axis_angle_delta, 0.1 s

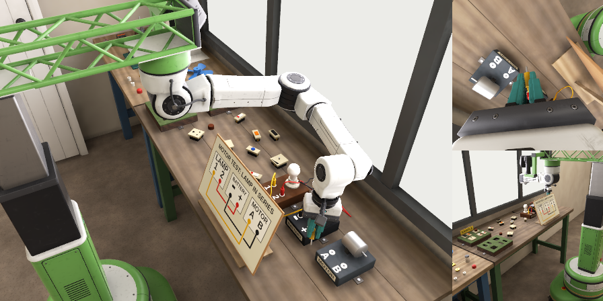R 571 -403 165, -13 1 -99, -82 56 11, 12. Base. Camera 57 -937 1060, 33 70 -64, 89 -45 -3

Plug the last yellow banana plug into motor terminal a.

position: 2.1 -1.0 0.5; rotation: 0.40 -0.78 -0.49 14.4; gripper: 0.0
base: 0.0 0.0 0.0
